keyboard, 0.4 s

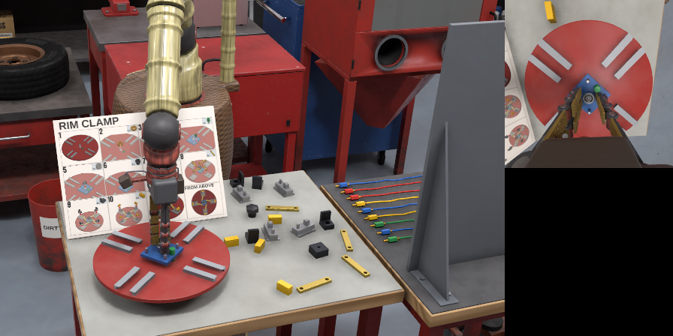R -164 941 1399, -1 100 0, 31 0 -95, 31. Base. Camera 1041, 2 47 88, 100 -4 0

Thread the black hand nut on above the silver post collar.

> d5 r26 w8 q1 z16
